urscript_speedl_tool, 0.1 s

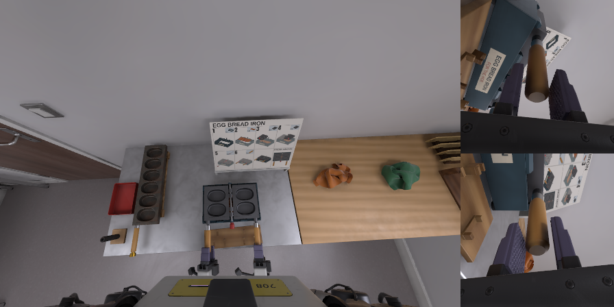R 130 827 -146, -5 0 100, -19 -98 -1, 33. L -104 827 -157, -5 0 100, -36 -93 -2, 33. Base. Head 0 69. Camera 915, 0 93 36, 100 0 0

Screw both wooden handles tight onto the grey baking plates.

speedl(in_tool([0.001, 0.001, 0.018, -0.01, -0.01, -0.47]), a=5) # right
rq_move(166) # right
speedl(in_tool([-0.001, 0.001, 0.015, 0.01, 0.01, -0.16]), a=5) # left
rq_move(167) # left
set_base([0.000, 0.000, 0.00])
set_head([0.00, 0.00])
